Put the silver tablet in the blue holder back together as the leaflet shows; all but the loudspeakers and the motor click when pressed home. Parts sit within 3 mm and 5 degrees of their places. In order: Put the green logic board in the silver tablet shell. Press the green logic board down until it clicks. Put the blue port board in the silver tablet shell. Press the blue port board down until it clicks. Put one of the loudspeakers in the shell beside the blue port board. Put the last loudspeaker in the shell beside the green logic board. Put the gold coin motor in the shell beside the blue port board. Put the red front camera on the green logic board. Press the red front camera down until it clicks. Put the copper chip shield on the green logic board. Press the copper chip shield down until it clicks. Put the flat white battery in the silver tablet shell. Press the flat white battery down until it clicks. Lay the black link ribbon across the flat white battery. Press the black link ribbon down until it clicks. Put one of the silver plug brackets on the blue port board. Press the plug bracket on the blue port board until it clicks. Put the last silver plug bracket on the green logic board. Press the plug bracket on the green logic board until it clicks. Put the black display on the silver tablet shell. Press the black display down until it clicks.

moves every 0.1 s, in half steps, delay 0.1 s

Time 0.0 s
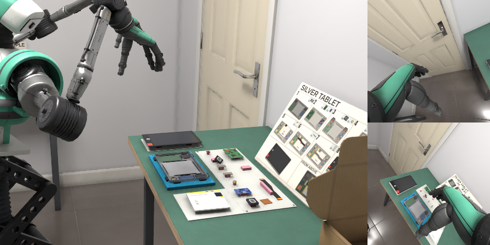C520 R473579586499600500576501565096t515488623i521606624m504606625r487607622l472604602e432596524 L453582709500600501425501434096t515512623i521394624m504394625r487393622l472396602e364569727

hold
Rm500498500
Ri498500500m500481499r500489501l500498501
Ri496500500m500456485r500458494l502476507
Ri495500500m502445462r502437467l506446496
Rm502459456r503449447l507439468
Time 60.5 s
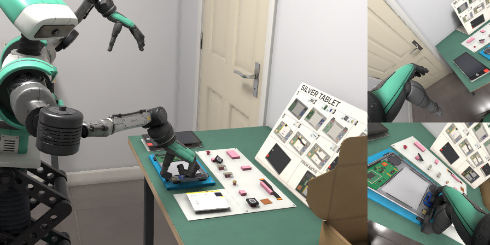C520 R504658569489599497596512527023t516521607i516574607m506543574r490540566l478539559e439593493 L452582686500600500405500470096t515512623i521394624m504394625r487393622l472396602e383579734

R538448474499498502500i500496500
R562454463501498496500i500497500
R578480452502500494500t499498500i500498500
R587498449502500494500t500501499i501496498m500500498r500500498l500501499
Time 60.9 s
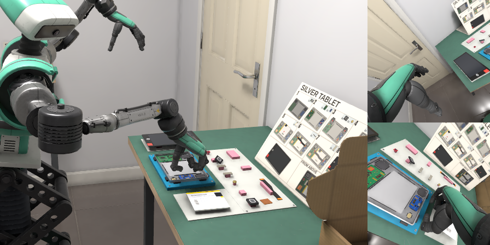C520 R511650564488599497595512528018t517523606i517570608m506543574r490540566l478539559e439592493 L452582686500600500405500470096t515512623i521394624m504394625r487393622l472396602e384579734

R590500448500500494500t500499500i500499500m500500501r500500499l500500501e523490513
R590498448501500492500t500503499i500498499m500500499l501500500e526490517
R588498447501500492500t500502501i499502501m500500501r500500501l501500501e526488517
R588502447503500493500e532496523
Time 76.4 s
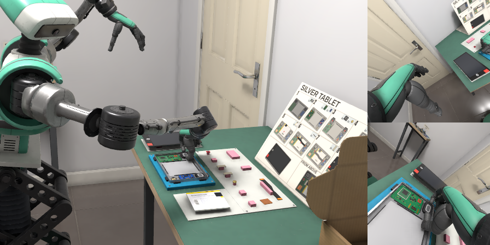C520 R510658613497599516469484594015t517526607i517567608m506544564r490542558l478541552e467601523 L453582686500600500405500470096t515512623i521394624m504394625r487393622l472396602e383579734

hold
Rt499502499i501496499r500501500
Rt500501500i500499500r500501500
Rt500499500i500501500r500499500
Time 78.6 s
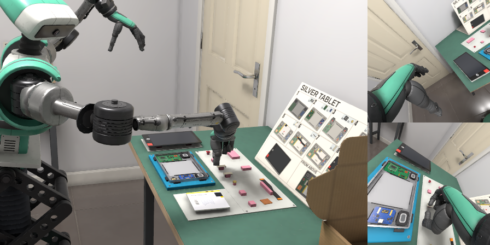C520 R533650585499600506502494600007t517531606i518561607m506543573r490540565l479539559e464595517 L453582686500600500405500470096t515512623i521394624m504394625r487393622l472396602e383579734

R566504421491528501500t500500501i499502501m500500502r500500502l500500501e509498515
R547516443494520500500e508502512
R528522468496512500500
R511516489i500501500
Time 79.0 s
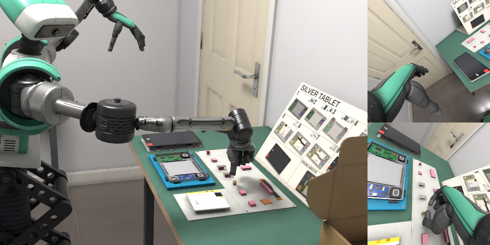C520 R546652569499600500522500598006t517532607i518561608m507543574r490540566l479539559e466595520 L453582685500600500405500470096t515512623i521394624m504394625r487393622l472396602e383579734

R503506497498502499500
hold
hold
R500506500
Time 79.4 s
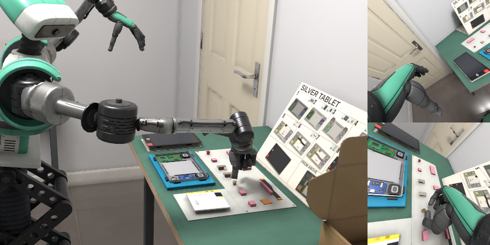C520 R547654569499600499523501597006t517532607i518562608m507543574r490540566l479539560e466596521 L453582686500600500405500470096t515512623i521394624m504394625r487393622l472396602e383579734

R500512500
R500522500
R498524499
R498522499
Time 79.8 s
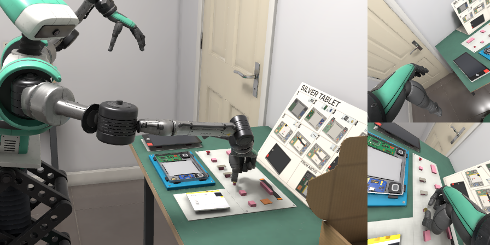C520 R547657568499600499523501597006t517532607i518562608m507543574r490540566l479539560e466597521 L453582686500600500405500470096t515512623i521394624m504394625r487393622l472396602e383579734

R500516500
hold
R500502500
R498498499498500499500
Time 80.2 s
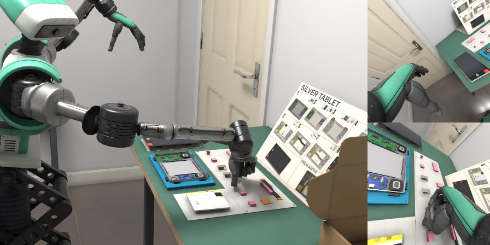C520 R547660568499600499523501597006t517532607i518562608m507543574r490540566l479539560e467598521 L453582685500600500405500470096t515512623i521394624m504394625r487393622l472396602e383579734

hold
R500498500
Rt500503500i500497500
Rt500505500i500495500
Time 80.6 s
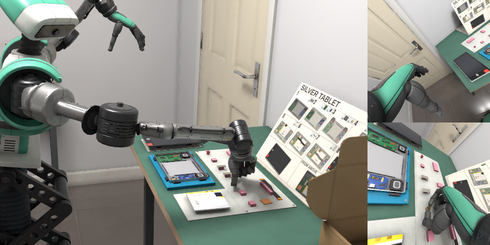C520 R547660568499600499523502597006t517532607i518562608m507543574r490540566l479539560e466598521 L453582686500600500405500470096t515512623i521394624m504394625r487393622l472396602e383579734

hold
Ri501495500
Rt500498499i500499499
Rt501501498i501497498m500500498r500500498l500500498
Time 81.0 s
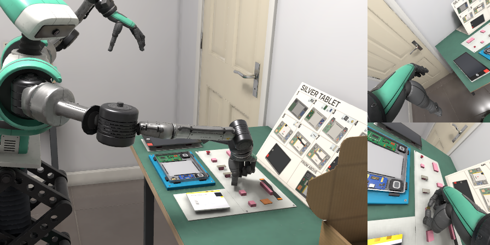C520 R547659568499600499523502597000t517535607i518558608m507543574r490540566l479539560e466598521 L453582686500600500405500470096t515512623i521394624m504394625r487393622l472396602e383579734

Rm500500497r500500497l501500497
Rt500503499i500496499m500500497
Rt500502499i500498499m500500497r500500497l501501497
Rm500500497r500500497
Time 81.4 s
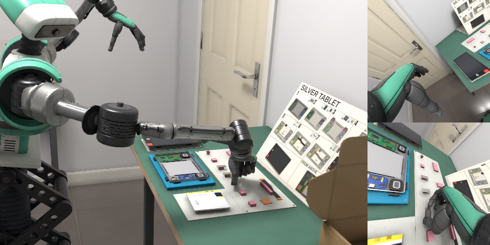C520 R547660568499600499523502597001t518534606i518557608m507543571r490540563l479539557e466598521 L453582686500600500405500470096t515512623i521394624m504394625r487393622l472396602e383579734

Rm500500497
R500498500m500501498r500501498l500501499
R498482499
R491464501
R461454501498500499500
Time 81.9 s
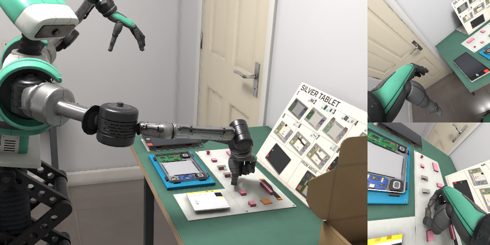C520 R547659568499600499523502597001t518534606i519557607m507544568r491541560l479541554e466598521 L453582686500600500405500470096t515512623i521394624m504394625r487393622l472396602e383579734

R426460501496500500500
R401474499495500502500e444478426
R392490502495500502500e438484430
R386498504494500504500i500497499e439490439
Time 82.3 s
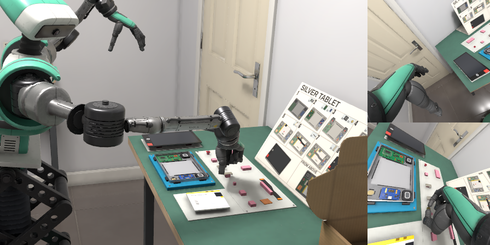C520 R534651568499600496523504597001t518534606i519557607m507544568r491541560l479541554e458594509 L453582686500600500405500470096t515512623i521394624m504394625r487393622l472396602e383579734

R386502504494498504500t500503499
R389504503494498504500i501496499m500500499r499501499l500500499
R396510501494500504500t500504498i501496498m500500498r499501498
R426522501495500502500l500500499
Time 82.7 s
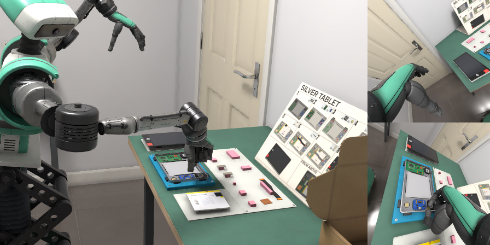C520 R512651569498600492523508597001t517534606i518557608m507544568r490541560l479541554e445593497 L453582686500600500405500470096t515512623i521394624m504394625r487393622l472396602e383579734

R461530501m500500498r500501498l500500499
R487524501
R496510500t500503499i500497499
Rm500500501r500500501l500500501
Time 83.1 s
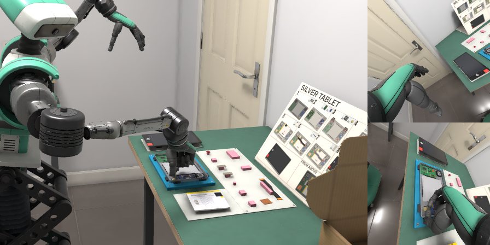C520 R501656569497599490523511597001t517534606i519557608m507544565r490542558l478541553e440594494 L453582686500600500405500470096t515512623i521394624m504394625r487393622l472396602e383579734

Rm500500502r500499502
Rt501503499
Rm500500502l501499501
R500504500
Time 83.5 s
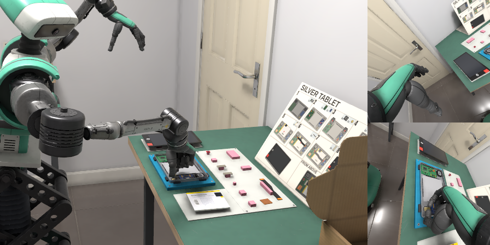C520 R501656569497599490523511597001t517534606i518557608m507544566r490542559l478541554e440594494 L453582686500600500405500470096t515512623i521394624m504394625r487393622l472396602e383579734

R497508501
R496512500497500501500
R497512501
hold
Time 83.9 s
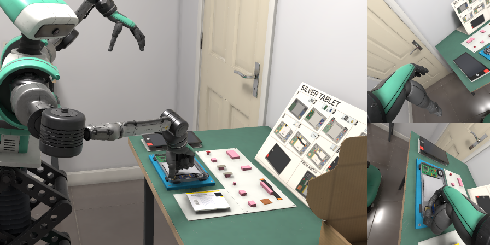C520 R501657569497599489523511597001t517534607i518556608m507544568r490541560l479540554e440594494 L453582685500600500405500470096t515512623i521394624m504394625r487393622l472396602e383579734

R500504500
hold
hold
Rt500502499i500498499r500500501
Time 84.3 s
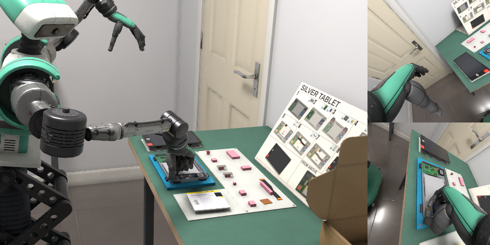C520 R501658569497599489523512597001t518534607i518556608m507544568r490541560l479540554e440594494 L453582686500600500405500470096t515512623i521394624m504394625r487393622l472396602e383579734

Rt500501500i500499500r500500501
Rt500499500i500501500r500500499
Rt500498500i500502500r500500499
Rt500497500i500503500
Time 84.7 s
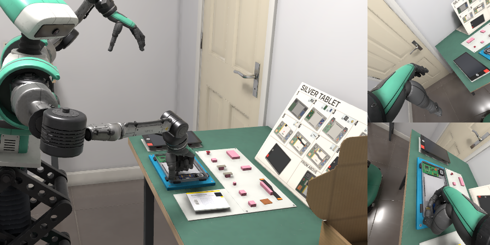C520 R501658569497599489523512597002t517534607i519556608m507544568r490541560l479540554e440594494 L453582686500600500405500470096t515512623i521394624m504394625r487393622l472396602e383579734

hold
Rt500499500i499502500
Rt500501500i499502500
hold
Ri500501501
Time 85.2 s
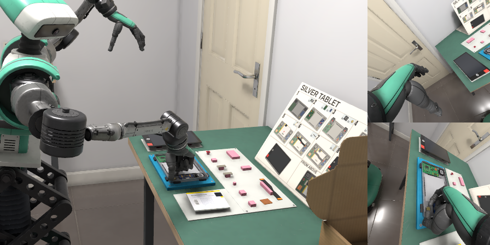C520 R501659569497599489523512597005t517532607i518560607m507544568r490541560l479540554e440594494 L453582686500600500405500470096t515512623i521394624m504394625r487393622l472396602e383579734

hold
R500496500t500499500i499502501
R499482502
R502466505500502500500
R511456522503512499500m500500503r500500502l500500502
R522460541503524497500i500501499m500499505r500498503
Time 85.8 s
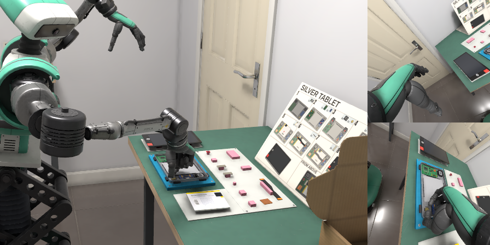C520 R501655570497599489523512597006t517532607i518562609m507544568r490541560l479540554e440594494 L453582686500600500405500470096t515512623i521394624m504394625r487393622l472396602e383579734

R531476558503532497500i500500499r500498503
R534490565503536497500m499500503r500499503l500500502
R535498568503538497500e545490533
R535498568503538497500m500500502r500500502l500500502
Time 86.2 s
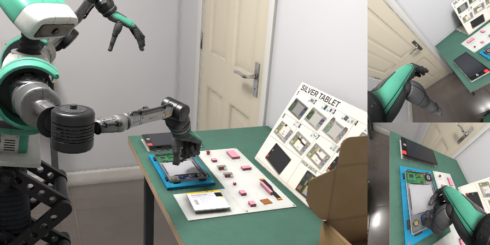C520 R505650578496600491539510592006t517532607i518562608m507543572r490539563l478540556e446593498 L453582685500600500405500470096t515512623i521394624m504394625r487393622l472396602e383579734

R536498566503536497500r500500502
R534498565503536497500l500500501
R534500565503538497500r500501501
R533500567504538495500l501500501
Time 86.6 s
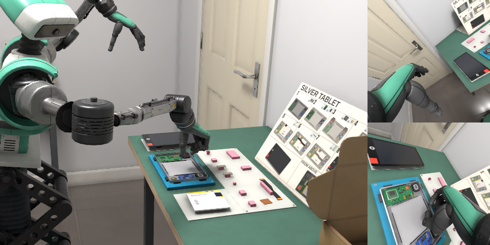C520 R514650594496600494564507577006t517532607i518562608m507543574r490539566l478540559e456591507 L453582686500600501405500470096t515512623i521394624m504394625r487393622l472396602e383579734

R533500567504538495500l501499501
R533498567503538497500e542490562
R534498565501538496500
R536498566501536496500
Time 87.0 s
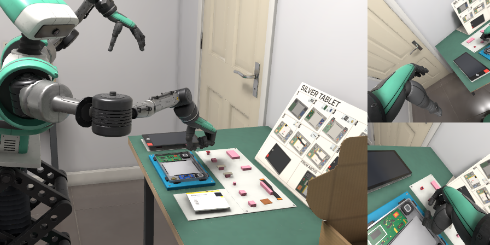C520 R521650607497600497582504557006t517532607i518562608m507543574r490540566l479539560e465590519 L453582685500600501405500470096t515512623i521394624m504394625r487393622l472396602e383579734

R533506567503536497500
R532510565503534497500
R523518546501526496500
R512520524501516496500
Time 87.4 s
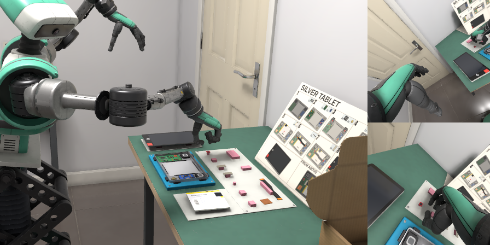C520 R528651621499600499594502535006t517532607i518562608m507543574r490540566l479539560e472590534 L453582686500600501405500470096t515512623i521394624m504394625r487393622l472396602e383579734

R502516505
hold
hold
hold
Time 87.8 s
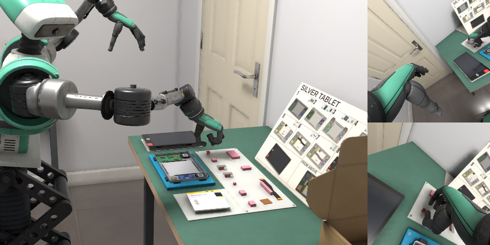C520 R530654624500600500596500528006t517532607i518562608m507543574r490540566l479539560e474592539 L453582685500600500405500470096t515512623i521394624m504394625r487393622l472396602e383579734

R500506500
R500514500499500502500
R500522500
R500526500499498502500
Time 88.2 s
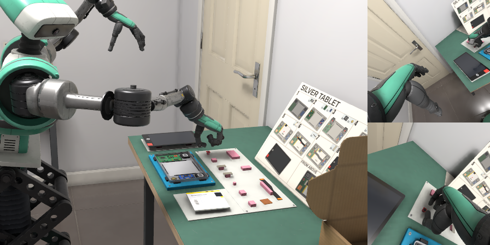C520 R530655624500600500596500528006t517532607i518562608m507543574r490540566l479539560e474592539 L453582686500600500405500470096t515512623i521394624m504394625r487393622l472396602e383579734

R501524498e501504503
R501516498
R500506500
hold
